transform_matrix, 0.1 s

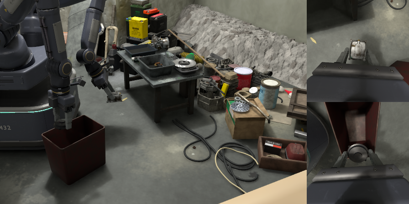R 282 -342 250, -6 -8 -100, 72 -69 1, 67. L 432 -2 194, 47 5 -88, 9 -100 -1, 55. Camera 625 -1405 922, 0 88 -48, 100 -1 -1
right matrix: 0.689 0.722 -0.061 0.282 0.718 -0.692 -0.078 -0.342 -0.099 0.010 -0.995 0.250; gripper: 0.067
left matrix: 0.879 0.089 0.469 0.432 0.072 -0.996 0.055 -0.002 0.472 -0.014 -0.882 0.194; gripper: 0.055

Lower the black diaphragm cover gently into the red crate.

right matrix: 0.684 0.726 -0.073 0.279 0.721 -0.688 -0.085 -0.347 -0.112 0.005 -0.994 0.234; gripper: 0.063
left matrix: 0.878 0.205 0.433 0.427 0.181 -0.979 0.097 -0.005 0.444 -0.007 -0.896 0.137; gripper: 0.052
